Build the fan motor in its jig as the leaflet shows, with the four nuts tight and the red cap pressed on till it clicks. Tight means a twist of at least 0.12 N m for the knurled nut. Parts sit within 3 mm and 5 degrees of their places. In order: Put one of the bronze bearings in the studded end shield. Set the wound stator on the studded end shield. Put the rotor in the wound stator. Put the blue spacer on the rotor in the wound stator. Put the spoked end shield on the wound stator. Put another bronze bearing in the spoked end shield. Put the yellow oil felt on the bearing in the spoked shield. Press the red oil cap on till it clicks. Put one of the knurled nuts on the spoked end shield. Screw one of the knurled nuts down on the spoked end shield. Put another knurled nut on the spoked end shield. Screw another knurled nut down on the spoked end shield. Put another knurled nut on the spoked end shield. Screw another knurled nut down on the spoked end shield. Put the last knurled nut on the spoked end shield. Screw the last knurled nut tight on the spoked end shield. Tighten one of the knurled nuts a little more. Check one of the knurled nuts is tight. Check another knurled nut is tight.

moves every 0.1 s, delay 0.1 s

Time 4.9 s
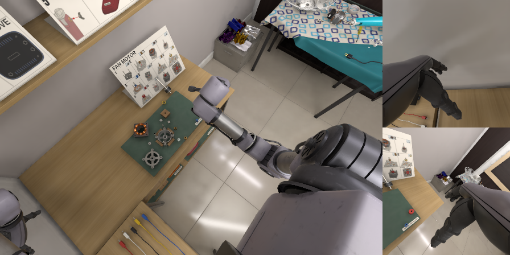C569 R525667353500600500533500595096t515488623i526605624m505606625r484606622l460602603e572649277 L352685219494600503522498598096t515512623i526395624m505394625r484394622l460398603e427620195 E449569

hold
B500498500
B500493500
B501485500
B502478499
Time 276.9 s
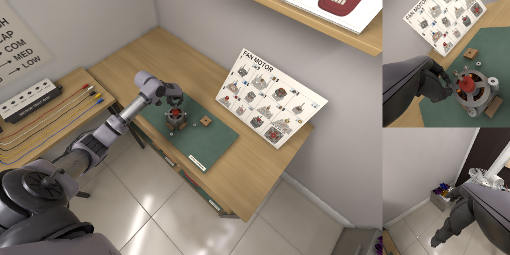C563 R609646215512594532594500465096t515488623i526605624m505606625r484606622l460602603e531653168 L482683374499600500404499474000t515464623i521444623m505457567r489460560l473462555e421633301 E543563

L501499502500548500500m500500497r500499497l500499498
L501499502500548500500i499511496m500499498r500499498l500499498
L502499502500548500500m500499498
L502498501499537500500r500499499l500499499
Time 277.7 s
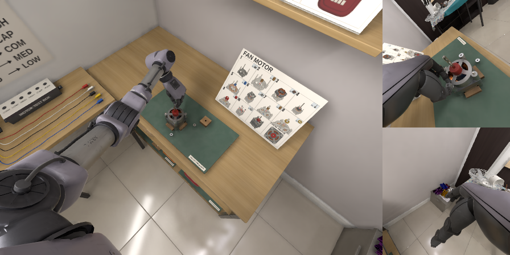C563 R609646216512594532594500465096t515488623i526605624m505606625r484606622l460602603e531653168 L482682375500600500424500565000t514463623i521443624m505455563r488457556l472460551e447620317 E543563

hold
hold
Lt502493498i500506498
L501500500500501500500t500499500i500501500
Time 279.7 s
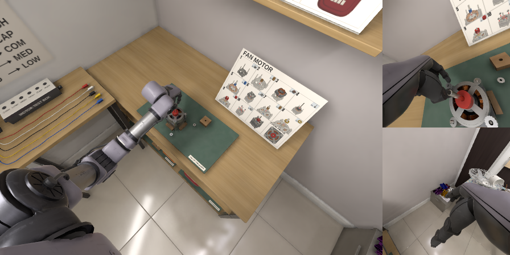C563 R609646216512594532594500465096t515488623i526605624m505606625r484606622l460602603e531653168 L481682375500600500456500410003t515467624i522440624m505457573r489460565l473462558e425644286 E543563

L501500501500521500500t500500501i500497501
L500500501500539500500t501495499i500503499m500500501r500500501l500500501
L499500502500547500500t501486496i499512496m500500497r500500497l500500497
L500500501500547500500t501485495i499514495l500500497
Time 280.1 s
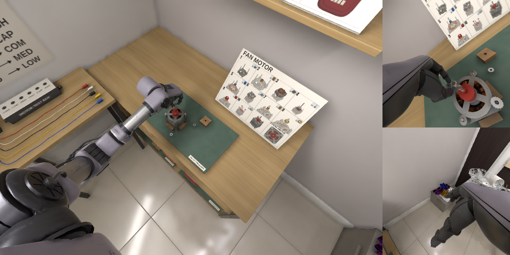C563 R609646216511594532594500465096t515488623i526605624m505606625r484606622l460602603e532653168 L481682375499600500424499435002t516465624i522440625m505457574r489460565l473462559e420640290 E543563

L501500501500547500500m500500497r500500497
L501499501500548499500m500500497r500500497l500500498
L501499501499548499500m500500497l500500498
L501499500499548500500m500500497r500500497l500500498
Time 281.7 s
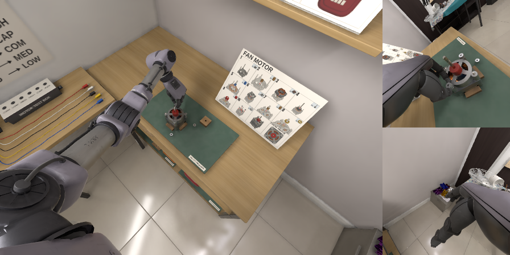C563 R609646216512594532594500465096t515488623i526605624m505606625r484606622l460602603e531653168 L482682375500600500425500566003t513466624i522440625m505456563r488459556l472461551e447620317 E543563

L499501501500479500500t501499499
L499501501500461500500t501500499i500499500
L498500499500453500500t500501500i500499500
L498500499500451499500i500499500
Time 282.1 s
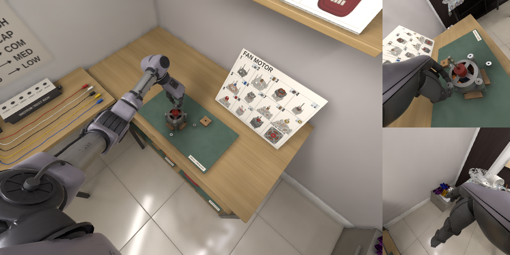C563 R609646216511594532594500465096t515488623i526605624m505606625r484606622l460602603e532653168 L482682375498600500403498523004t514467623i522438625m505457563r488459556l473461552e431629309 E543563

L499500500500451498500
L500500500501452499500
L499499500501452499500
L500499499501452499500t501502500m500500502r500500502l500500502
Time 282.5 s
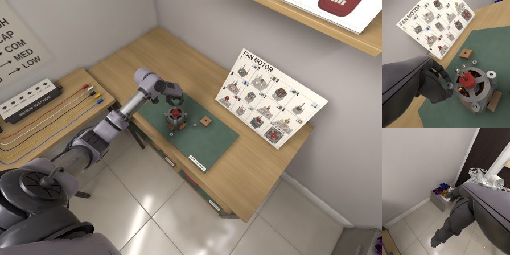C563 R609646216512594532594500465096t515488623i526605624m505606625r484606622l460602603e531653168 L481682375499600499413499452005t513467624i522438624m505457563r488459556l473461552e418637296 E543563

L500500499501452499500i500501500
L500500500501455500500t501500501i500498501m500500510r500501510l500501508
L500499500501472500500t501498501i500501501
L500499501i500502501l500501505
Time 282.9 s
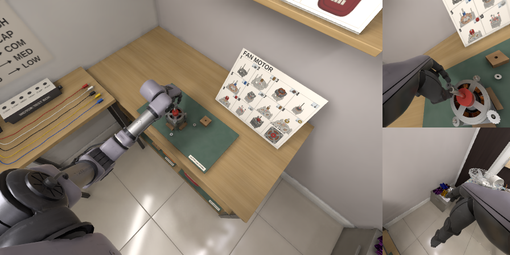C563 R609646215512594532594500465096t515488623i526605624m505606625r484606622l460602603e531653168 L481682374501600499453500412006t514468624i522437625m505457570r489460562l473462557e423643287 E543563

L499500501501499501500i500504500
L499500501500505501500t501494498i500504498r500500499l500500499
L501500501500521500500t501488496i499508496m500500497r500500497l500500497
L501500501500539500500t501486495i499511495
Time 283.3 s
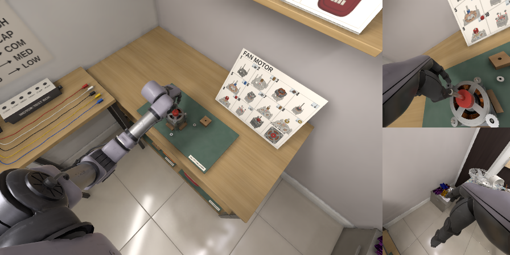C563 R609646215512594532594500465096t515488623i526605624m505606625r484606622l460602603e531653168 L481682375500600500444500417003t515467624i522441624m505457573r489460565l473462558e422643288 E543563

L500500502500547500500t501485495m500500497r500500497l500500498
L501500502500547500500i499511496m500500497r500500497l500500498
L501499501500548499500m500500497l500500498
L501499501500548499500m500500497r500500497l500500498
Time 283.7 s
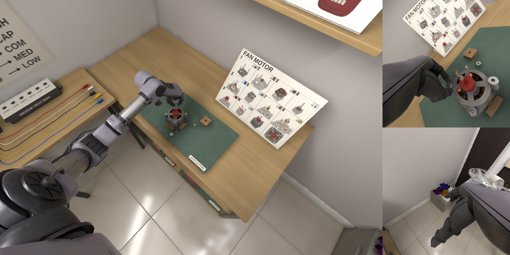C563 R609646216512594532594500465096t515488623i526605624m505606625r484606622l460602603e531653168 L481683375499600500406499465000t514464623i521442624m505457569r489460562l473462556e419636296 E543563

L501499501500549499500t503488496m500500497l500500498
L502499501500549500500m500500497r500499497l500499498
L502500501500547500500
L502500500499545500500t502487496i499512496m500500497r500499498l500499498
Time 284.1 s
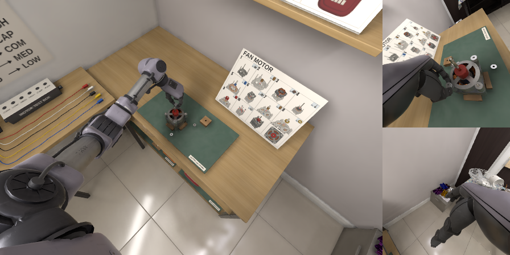C563 R609646216512594532594500465096t515488623i526605624m505606625r484606622l460602603e531653168 L482682375500600501406500535000t515463623i521442624m505457566r488459558l473462553e431628309 E543563

L501499499499529501500m500499498r500499498
L501499499499511501500l500499498
Lm500499499r500499499
Lr500499499l500499499
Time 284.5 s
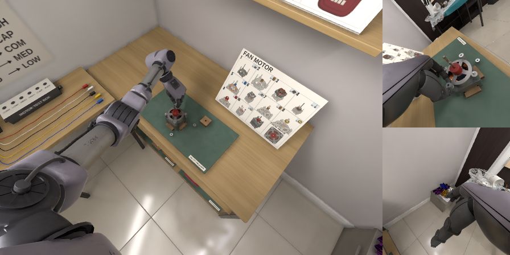C563 R609646216512594532594500465096t515488623i526605624m505606625r484606622l460602603e531653168 L482682375500600500424500565001t514464624i522441625m505456563r488458556l472461551e447620317 E543563

hold
hold
L501500499
hold
hold
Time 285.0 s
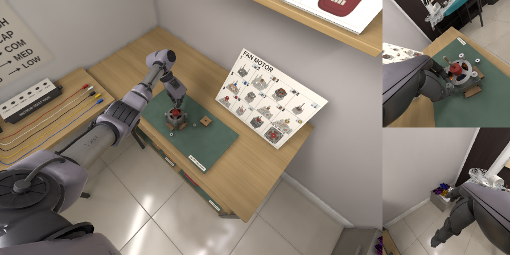C563 R609646216512594532594500465096t515488623i526605624m505606625r484606622l460602603e531653168 L482682375500600500424500565002t514465624i522441625m505455563r488457555l472460551e447620317 E543563

L501500499500501500500t503490497i499509497
Lt501496499i500503499
Lt500500499i500499500
L501500500500496500500t500500499
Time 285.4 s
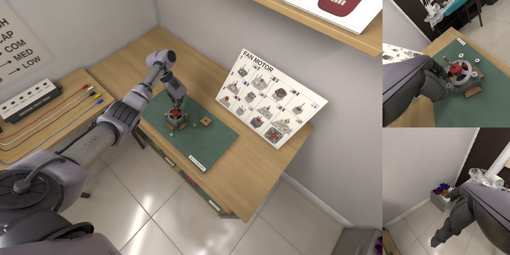C563 R609646216512594532594500465096t515488623i526605624m505606625r484606622l460602603e531653168 L482682374500600500424500566004t514467624i522440625m505455563r488457555l472460551e447620317 E543563

L500501501500479500500t500500499i500499500
L499501501500461500500i500499500
L497500499500453500500t500501500i500497500
L498500499500451499500
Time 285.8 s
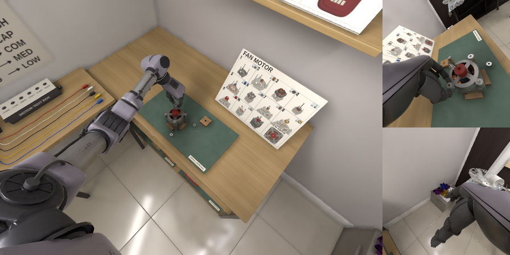C563 R609646216511594532594500465096t515488623i526605624m505606625r484606622l460602603e532653168 L482682375499600500403499523006t514468623i522439625m505455563r488457555l472460551e431629309 E543563

L499500500501451499500
L499500500501451499500t500502500i500500501m500501502r500501502l500501502
L499500499501451499500i500501500
L499500499501451499500t501502501m500501505r500502505l500501504
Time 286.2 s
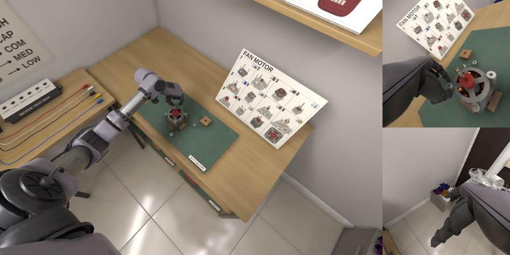C563 R609646216511594532594500465096t515488623i526605624m505606625r484606622l460602603e532653168 L481682375499600499413499452008t514470623i522437625m505456564r488458557l472461552e418637296 E543563

L500500500501452499500i500499500m500500506r500501505l500501504
L500500500501455500500t501500501i500500501m500500509r500501508l500501507
L500500500501471500500t501496500i500503501l500501505
hold
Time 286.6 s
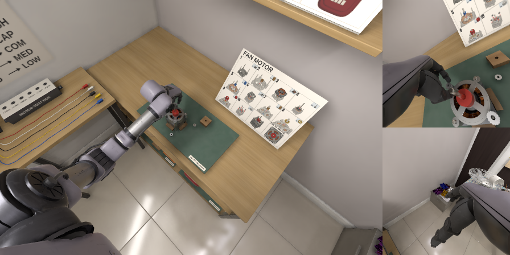C563 R609646215512594532594500465096t515488623i526605624m505606625r484606622l460602603e531653168 L481682374501600499455500411007t515470624i522438626m505457573r489460565l473462559e425644286 E543563

L499500501501500501500t501494499i500505499
L499500501500505501500t501488497i499510496m500500497r500500498l500500498
L500500501500521500500t500490498i499508497r500500497
L500500501500538500500t501491498m500500497l500500497
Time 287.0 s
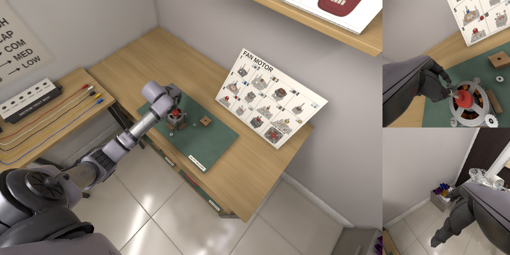C563 R609646215512594532594500465096t515488623i526605624m505606625r484606622l460602603e531653168 L482682374500600499444500417000t515464624i521444624m505456572r489460564l473462558e422643288 E543563

L499500502500546500500t501492498i500506498m500500497r500500497
L500500502500548500500m500500497r500500497l500500498
L501500501500548500500t500493498i500506498m500500497l500500498
L501500502500548499500t499495498i500504498m500500497r500500497l500500498
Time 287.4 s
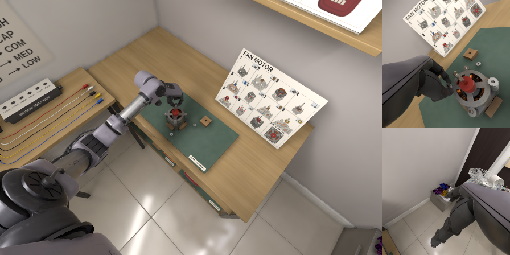C563 R609646215512594532594500465096t515488623i526605624m505606625r484606622l460602603e531653168 L482682374499600500404499473001t516465624i521442625m505456568r489460561l473462555e420634300 E543563

L501499502500549499500t499496499i500503499m500500497l500500498
L501500501500549499500t499496499i500502500m500499499r500499499l500499499
L502500501500549500500t500493498i500506498
L501500498499545501500t500490497i499510497m500500499r500499499l500499499
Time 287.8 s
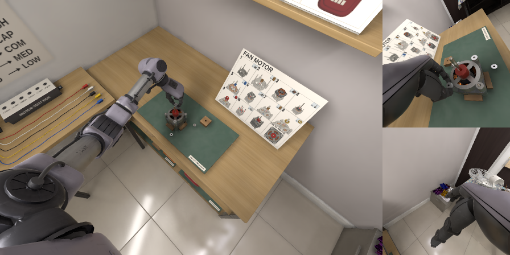C563 R609646216512594532594500465096t515488623i526605624m505606625r484606622l460602603e531653168 L482682375500600501411500545002t515465624i522440626m505456566r488459559l473461554e438625313 E543563

L500500496499527501500t501493498i499508497m500500498r500499498l500499498
L500500498499509500500
Lt503493498i500505498
L499500499500500501500
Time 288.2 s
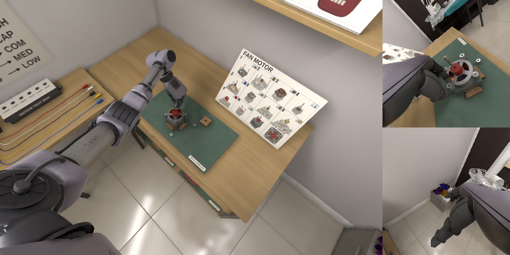C563 R609646216512594532594500465096t515488623i526605624m505606625r484606622l460602603e531653168 L483682375501600500424501565002t513466624i521441625m505456564r488458557l472461552e447620317 E543563

Lm500500501r500500501l500500501
Lt503492498i499507498
Lt504490498m500500499r500499500l500499500
Lt504490497i499508497r500499499l500499499
Lt503493498i499506498r500500499l500500499
L499501499500500500500t501498499i500502499m500500501r500501500l500501500
L499501499500501500500t500501500i500499500r500501501l500501501
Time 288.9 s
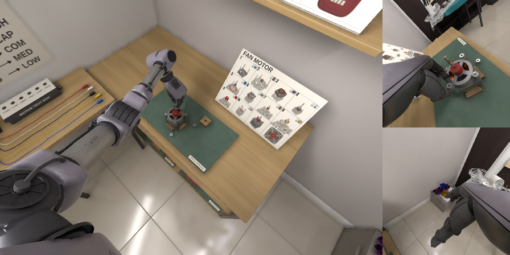C563 R609646216512594532594500465096t515488623i526605624m505606625r484606622l460602603e531653168 L483682375500600500424500565003t513466624i521441625m505456563r488457557l472460552e447620317 E543563

L499500499500500500500
L499500500500495500500t500501500i500499500
L499501501500478501500i500499500
L499501501500461500500t500503500i500497500
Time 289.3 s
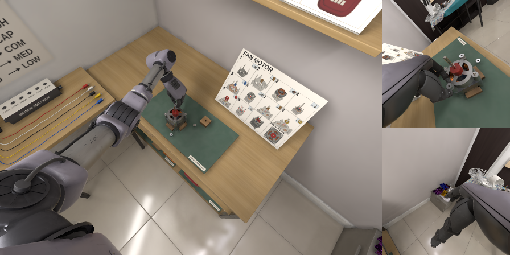C563 R609646216512594532594500465096t515488623i526605624m505606625r484606622l460602603e531653168 L482682375500600500420500560006t513468624i522440625m505456565r488458558l472461553e443623315 E543563

L498500499500453499500i500497500
L498500499500452499500i500496500
L500500500500452499500
L500500500501452499500t501501500i500499500m500501504r500501503l500501503
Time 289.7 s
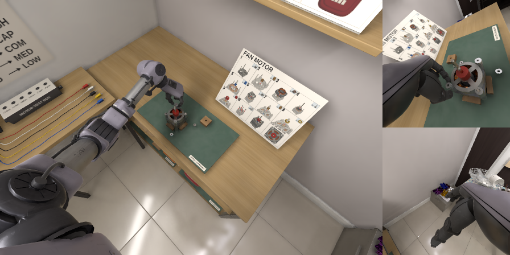C563 R609646216511594532594500465096t515488623i526605624m505606625r484606622l460602603e532653168 L482682375499600499400499504009t513471624i522437625m505456565r488458558l472461553e426631306 E543563

L499500500501451499500t502501500m500500506r500501505l500501504
L500500499501451499500m500500506r500501506l500501505
L501499499501451499500m500500505r500501505l500501504
L501499499501455499500t502498500m500500504r500501504
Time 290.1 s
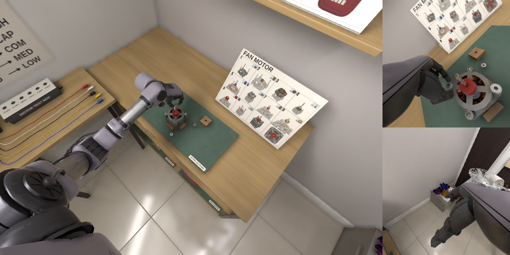C563 R609646216512594532594500465096t515488623i526605624m505606625r484606622l460602603e531653168 L481682375499600499429499430010t512471624i522436625m505456571r489459563l473462557e421641290 E543563

L502500498501472500500t504495500i500503500
Ll500500501
Li500503500
L499500501501505500500t500499500i500499500
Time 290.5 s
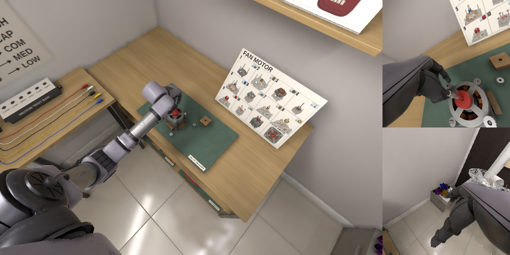C563 R609646216512594532594500465096t515488623i526605624m505606625r484606622l460602603e531653168 L481682374500600500456500410006t515468624i522438625m505456574r489460566l473463559e425644286 E543563

L501500500500522500500t500495499i500503499m500500499r500500499l500500499
L501500501500538500500t500490497i499508497m500500497r500500497l500500497
L500500502500546500500t501486495i499513495
L500500502500548499500m500500497r500500497l500500497
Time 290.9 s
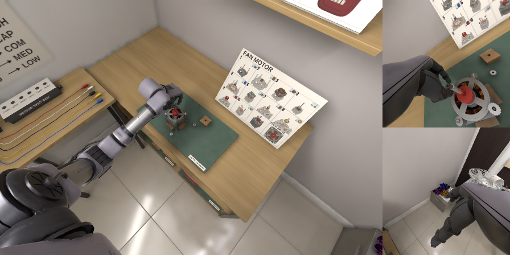C563 R609646216512594532594500465096t515488623i526605624m505606625r484606622l460602603e531653168 L482682374499600500425499434002t516466624i522441624m505456572r489460564l473462558e419639293 E543563

L501500502500549499500t500487495i499511496m500500497r500500497l500500498
L501500503500548499500t500487496m500500497r500500497l500500498
L502499502500549499500t501487496m500500497r500500497l500500498
L502499502500548499500m500500497r500499497l500499498
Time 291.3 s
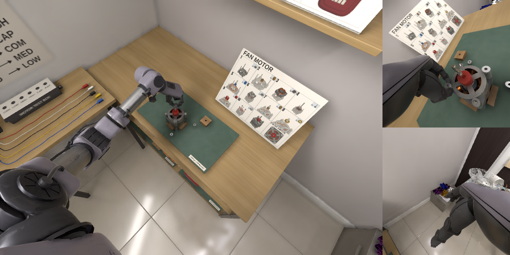C563 R609646215512594532594500465096t515488623i526605624m505606625r484606622l460602603e531653168 L482683374499600500400499492001t515465623i521442624m505456569r489460561l473462555e422632303 E543563

L502499501500547500500
L503499500500544500500m500500497r500499498l500499498
L503499500499529500500t501490497m500500497r500499498
Li499510497l500499498
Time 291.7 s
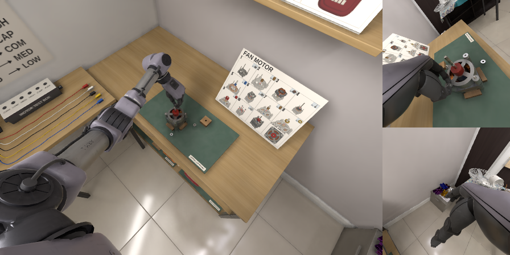C563 R609646216512594532594500465096t515488623i526605624m505606625r484606622l460602603e531653168 L482683375501600500422500562000t515462623i521444623m505456565r488459558l473461553e446620317 E543563

Lm500499498r500499499
L502499500t501488496r500499499l500499499
Li499510496r500499499
Lt501491497i499508497
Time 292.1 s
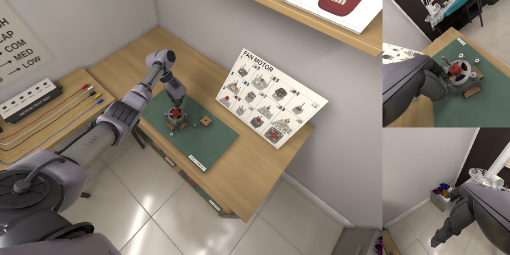C563 R609646216512594532594500465096t515488623i526605624m505606625r484606622l460602603e531653168 L482682374500600500424500565000t514462623i521444624m505455562r488457556l472460551e447620317 E543563

Lt501493498i499505498
L503499501501501500500t501497499i500502499
Lt500499500i500501500
L503499500t500500499i500501500
L502499501500496500500t500499499i500501499
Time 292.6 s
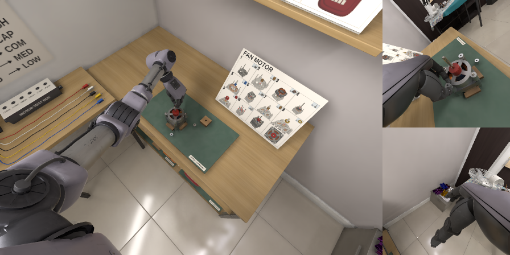C563 R609646216512594532594500465096t515488623i526605624m505606625r484606622l460602603e531653168 L482682374500600500425500566001t515464624i521442625m505455562r488457556l472460551e447620317 E543563

L501500502500479500500t500499499i500500499
L501500502500461500500t500500499i500499499
L499500500500452499500t500500499i500500499
L499499500500451499500i500500499
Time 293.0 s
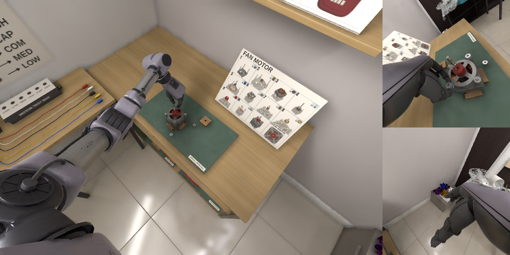C563 R609646216511594532594500465096t515488623i526605624m505606625r484606622l460602603e531653168 L482682375499600500409499541004t514466623i522439625m505455562r488457556l472460551e437626312 E543563

L499499500500451499500
L500500500501451499500
L499500499501452499500i500501500
L499500499501452499500
